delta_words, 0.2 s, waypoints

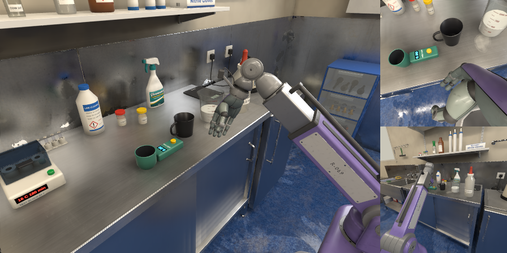R 83 396 650, -36 66 -66, -23 63 74, 45, tips 15 17 122, 21 76 123, 4 77 123, -12 76 120, -28 78 107. Camera 1440, 0 50 86, 100 1 0

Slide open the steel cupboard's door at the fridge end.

R right 44 down 26 away 37 tipnear 12 cw 10 tipleft 1 close 5t500502500i500498500m500498500r500499500l500499500
